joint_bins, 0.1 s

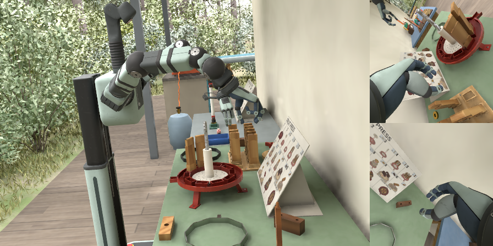R joints 140 48 17 52 35 -42 -69, 576 -547 385, 1 2 -100, 100 0 1, 30, tips 13 18 104, 20 60 105, 5 61 105, -8 34 56. L joints 124 10 36 91 0 -22 -76, 526 -17 244, 11 -1 -99, -13 99 -2, 30, tips 13 -18 104, 20 -60 105, 6 -60 105, -8 -34 55. Torso joints 755. Base. Camera 466 -1730 686, -8 97 -24, 99 5 -10

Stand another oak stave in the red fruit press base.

128 128 128 128 128 128 128 95 128 128 128 128 128 128 128 128 128 128 128 128 121 131 120 113 121 117 114 94 128 128 128 128 128 128 128 128 128 128 128 128 128 128 128 128
